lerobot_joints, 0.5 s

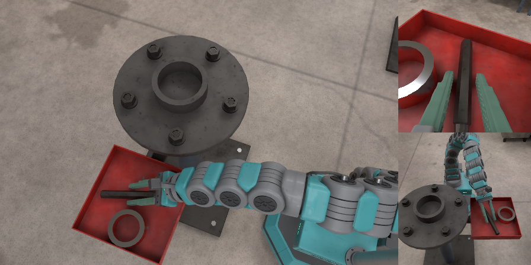R joints -7 2 -16 24 58 9 148, 667 255 801, 77 27 -58, 34 -94 0, 33. Torso joints 210. Camera 434 361 1666, 14 -36 -92, -93 -36 -1
{"j1.pos": -7.2, "j2.pos": 2.1, "j3.pos": -15.8, "j4.pos": 23.7, "j5.pos": 58.3, "j6.pos": 9.4, "j7.pos": 147.8, "grip.pos": 42, "t1.pos": 210.4}

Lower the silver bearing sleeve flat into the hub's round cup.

{"j1.pos": -4.0, "j2.pos": 1.6, "j3.pos": -16.8, "j4.pos": 22.5, "j5.pos": 57.6, "j6.pos": 11.2, "j7.pos": 150.2, "grip.pos": 42, "t1.pos": 210.4}
